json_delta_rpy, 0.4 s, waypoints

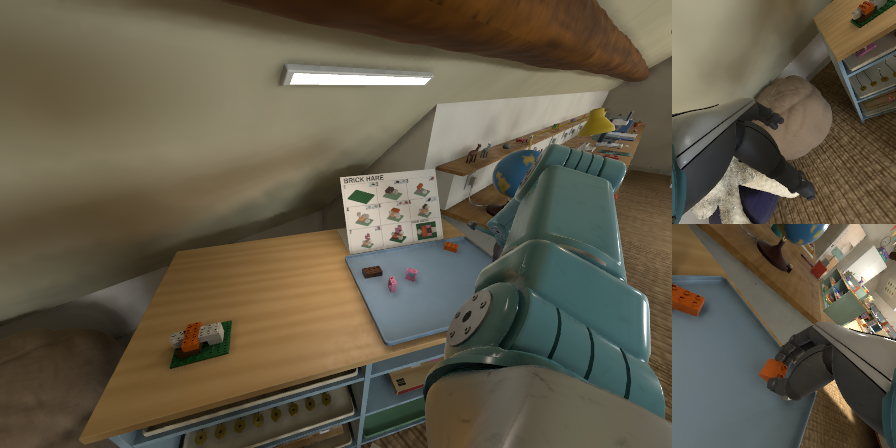R 58 -852 72, 0 0 -100, -45 -89 0, 25, tips 15 26 124, 24 67 125, 7 67 125. L 431 419 193, 0 0 -100, -96 29 0, 96, tips 15 12 123, 21 -106 124, 4 -106 125. Base. Head -55 30. Camera 161 -75 567, 49 -71 -51, -82 -57 0

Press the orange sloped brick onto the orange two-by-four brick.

{"right": {"position": {"x": 119.4, "y": 105.3, "z": 17.8}, "rotation": {"roll": 0.1, "pitch": -0.1, "yaw": 13.6}, "grip": 0.11, "thumb": {"thumb_x": 2.9, "thumb_y": 30.9, "thumb_z": -12.0}, "index": {"index_x": -2.1, "index_y": -15.0, "index_z": -4.7}, "middle": {"middle_x": -1.8, "middle_y": -16.2, "middle_z": -6.8}}, "left": {"position": {"x": 0.1, "y": 0.1, "z": -0.2}}, "base": {"forward": 0.0, "left": -0.1, "turn_left": 0.0}}
